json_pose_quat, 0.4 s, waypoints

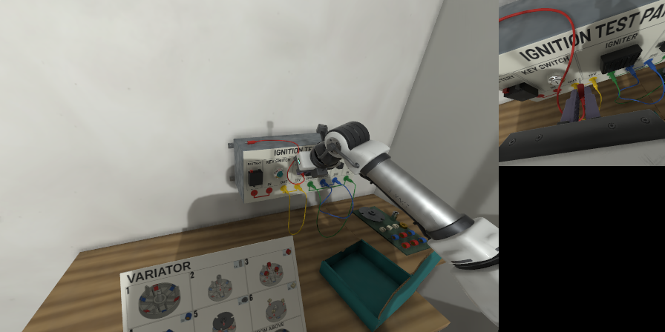R 756 -220 386, 73 7 -68, 10 -100 1, 12. Base. Camera 262 -6 633, 91 -6 -41, -7 -100 0
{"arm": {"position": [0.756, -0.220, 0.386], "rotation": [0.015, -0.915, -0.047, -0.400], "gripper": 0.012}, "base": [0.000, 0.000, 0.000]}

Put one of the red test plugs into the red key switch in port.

{"arm": {"position": [0.717, -0.148, 0.300], "rotation": [0.030, -0.939, -0.099, -0.327], "gripper": 0.000}}
